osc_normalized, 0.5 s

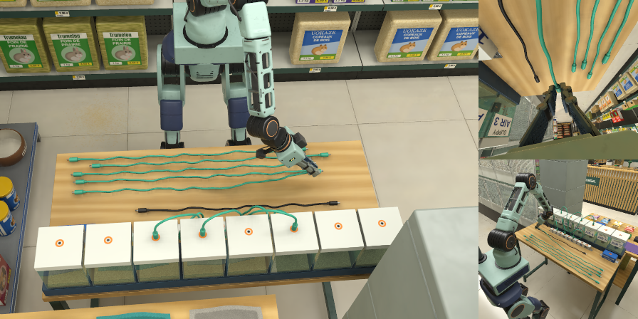R 518 299 897, 0 62 -78, -98 -14 -11, 12. Camera 1407 -89 2280, -56 10 -82, 9 99 6

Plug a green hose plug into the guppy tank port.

[0.116, 0.152, 0.179, -0.318, -0.327, 0.322, 1.00]
